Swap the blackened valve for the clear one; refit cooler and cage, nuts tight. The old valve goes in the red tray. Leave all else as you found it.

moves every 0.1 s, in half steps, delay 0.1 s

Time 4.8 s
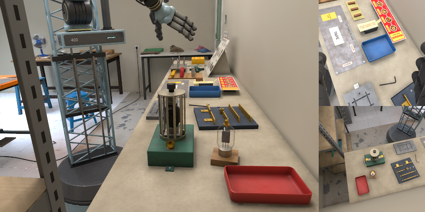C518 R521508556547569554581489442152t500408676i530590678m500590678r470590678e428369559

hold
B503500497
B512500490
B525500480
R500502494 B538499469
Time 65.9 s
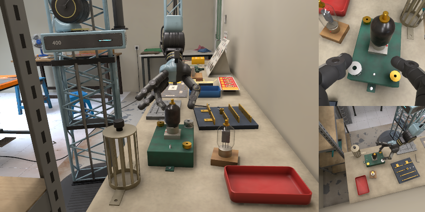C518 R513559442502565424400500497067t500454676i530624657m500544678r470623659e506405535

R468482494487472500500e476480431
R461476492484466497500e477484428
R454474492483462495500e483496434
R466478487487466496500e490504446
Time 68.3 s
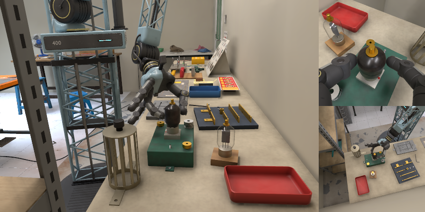C518 R509560426530554421407500464047t500464676i530625657m500534678r470621660e504412508

Rt500499500m500496500
Rt500499500m500501501
Rt500512497i500498501m500484496r500502498
Rt500524493i500495504m500467488r500499501
Rt500533488i500493506m500455479r500495504
Rt500531488i500492506r500493506
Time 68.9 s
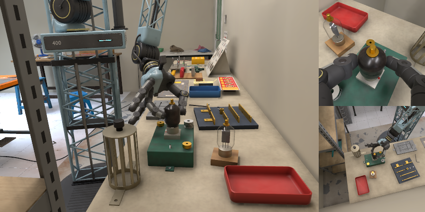C518 R509560426530554421407500464040t500467676i530621660m500531678r470619662e504412508

Rt500532487i500492506m500454478r500492506
Rt500531488i500492506r500493505
Ri500492505r500495503
Ri500492505
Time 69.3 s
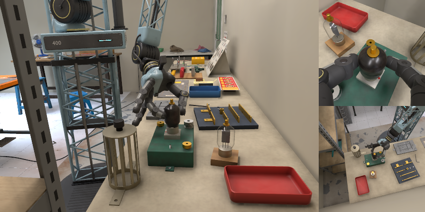C518 R509560426530554421407500465039t500468675i530612667m500531677r470608670e504412508

Ri500492505r500501499
R498496499i500492505
R498492499i500492505
R500488500
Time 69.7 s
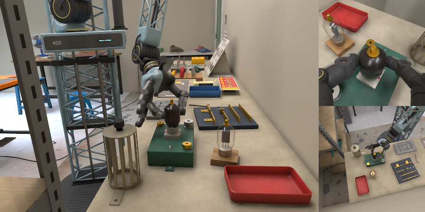C518 R509560426530554421407500465039t500468675i530602673m500531677r470603673e503411508

R500484500499500497500
R497480501
R497482503
R499484502
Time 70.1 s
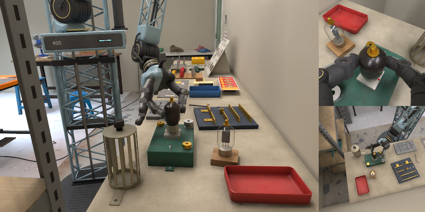C518 R508557426531553421406501465039t500468675i530598676m500531677r470603673e502408509

R500482500
R500484500
hold
R500498500
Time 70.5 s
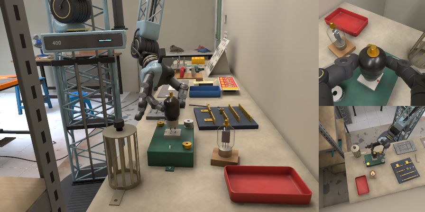C518 R508554426531553421407501465039t500468675i530598676m500531677r470603673e500406509

hold
hold
hold
R507486490504494501500
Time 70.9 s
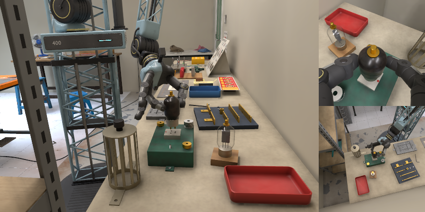C518 R508554426531553421407501465039t500468675i530598676m500531677r470603673e500406509

R521476475506484506500
R544474443507470523500e462462480
R567482416506456542500e469472478
R584486403500448552500e486490485
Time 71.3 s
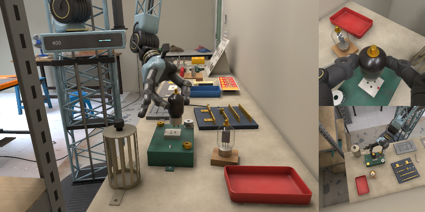C518 R515550418536560428413492451039t500468675i530598676m500531677r470603673e494399505

R582490400494448557500
R584496401494450551500
R583500405497454541500
R559504427503466524500e466512422
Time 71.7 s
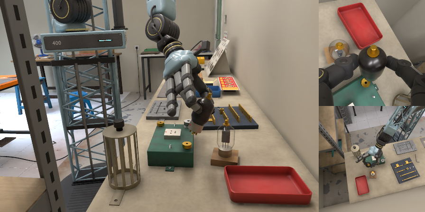C518 R533549398535571439445463425039t500468675i530598676m500531677r470603673e492403497

R536504455507478511500e457504425
R526504473509486505500
R524504472510488503500
R524506472511486504500
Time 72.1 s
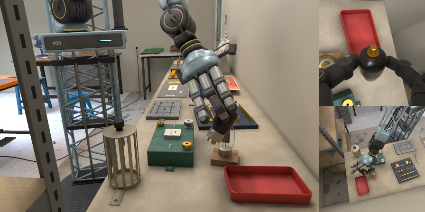C518 R541550388536577448462461416039t500468675i530598676m500531677r470603673e484404483

R524506472511486504500
R524504472511486504500
R522508476512488502500
R518508476512488502500
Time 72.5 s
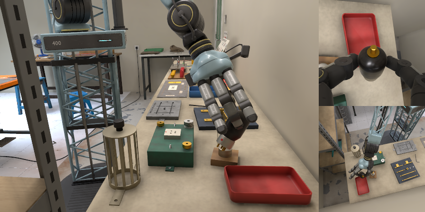C518 R546552382537582457471466410039t500468675i530598676m500531677r470603673e469407465

R517508480514488502500
R517508478515490500500
R517510478515490500500e442550433
R517510480515490500500e457554444
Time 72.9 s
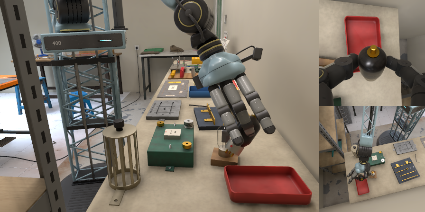C518 R550554377538587468479474406039t500468675i530598676m500531677r470603673e455416449

R519510481514488502500e465556451
R517512478514490502500e474560458
R516520478518490502500e481570460
R512542483528492498500e486592458
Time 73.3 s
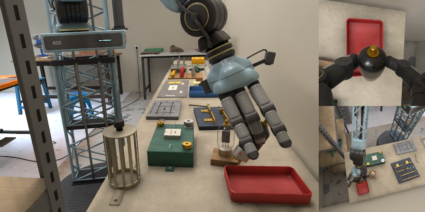C518 R553557373538590480486484402039t500468675i530598676m500531677r470603673e450429440

R508550488530494497500e493596462
R502534492520498498500
hold
hold
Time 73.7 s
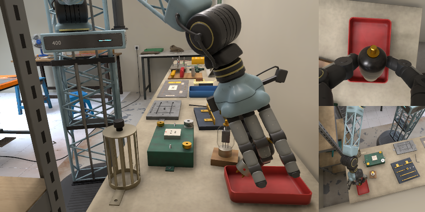C518 R555565370539592496490500401039t500468675i530598676m500531677r470603673e449442435

R499498502
R500504500499500502500t500527490m500460483r500505497
R501510503501500511500t500522493m500467488
R501516504502500521500t500518495m500473491r500504497
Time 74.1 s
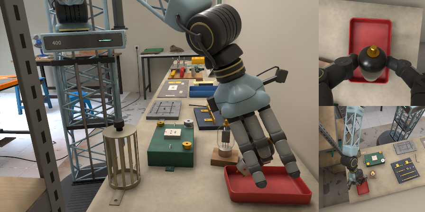C518 R554565371538592496490500401039t500468675i530598676m500531678r470604673e451442436

R503524505502502526500t500515496m500477493
R503528505501502523500t500513497m500480494r500501499
R499528502500500515500t500512497m500481495r500497502
R500528500t500511497i500500499m500483495r500495503
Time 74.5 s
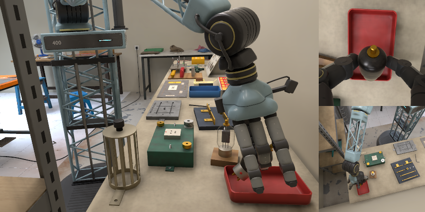C518 R555570372523597497489500401040t500467676i530598676m500531678r470607671e462448440

R503524499499500502500m500484495r500496502
R508520501i500499500m500484496r500499500
R515518500t500510498i500497501m500485496r500499500
R517514499r500497501
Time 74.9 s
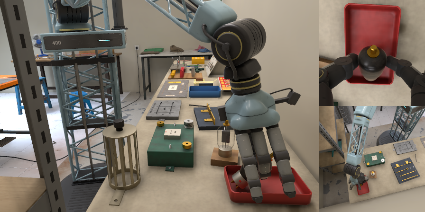C518 R556575372521598497489500401041t500467676i530597675m500532678r470602673e464453440

R515516499r500496502
R516516497r500495502
R515518499m500486496r500495502
R513520500
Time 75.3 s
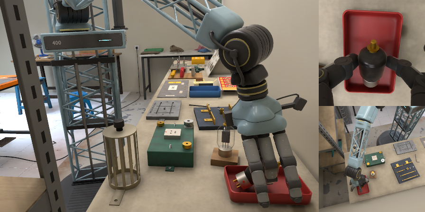C518 R559578371521598497489500401041t500467676i530595676m500532678r470598675e467459441

R509518499
R507516498t500506499m500491498
Rt500501500m500498500r500501500
Rt500499500m500501500
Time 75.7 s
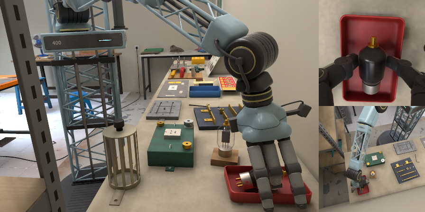C518 R561582371521598497489500401042t500467676i530595676m500532678r470595676e469463442

hold
Rt500499500
Rt500499500m500501500
Rt500496500m500504500
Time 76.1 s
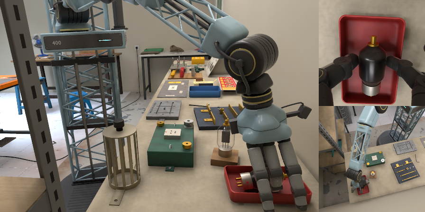C518 R561582371521598497489499401045t500466676i530595676m500534678r470596676e469463442

Rt500493499i500514493m500505499r500513493
Rt500495500i500517491m500503500r500517490
Ri500517490m500501500r500520487
R500490500i500516489r500515489
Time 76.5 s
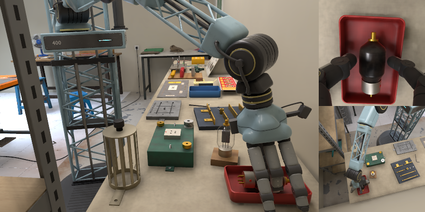C518 R561582371521598497489499401054t500460676i530608670m500538678r470609669e469463442

R500468500i500514490r500512491
R497442503t500497500i500510492m500502500
R493420508501502498500t500494500i500505495m500506500r500504496
R487408515499504496500t500492500m500508500e463408497
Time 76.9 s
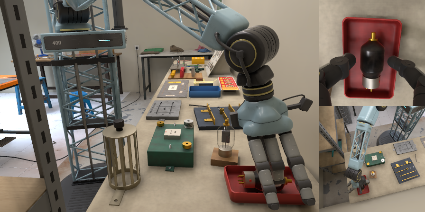C518 R561574371522598497489499401056t500459676i530622659m500539678r470624658e467453442

R478408529498508493500i500502498m500507500r500501499e448390498
R473412540499512489500r500503497
R468430548498516487500r500503497
R461456557499520485500r500505496
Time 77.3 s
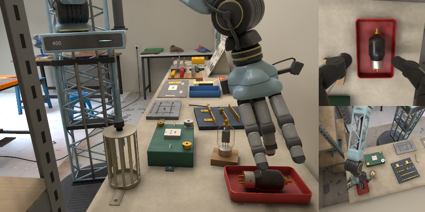C518 R557555377528596493481499402070t500452676i530625656m500546678r470621660e456428444

R458474564497520482500r500503497
R454480565495522482500
R451490575496524480500r500505496
R449502580494526479500r500505496
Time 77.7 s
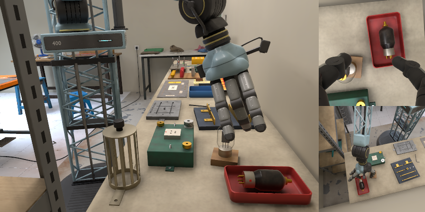C518 R548550391538591485466498406071t500452676i530625656m500546678r470620661e448408451

R447512582492526479500
R446522583490526480500
R449532580489526482500
R471538550492518487500
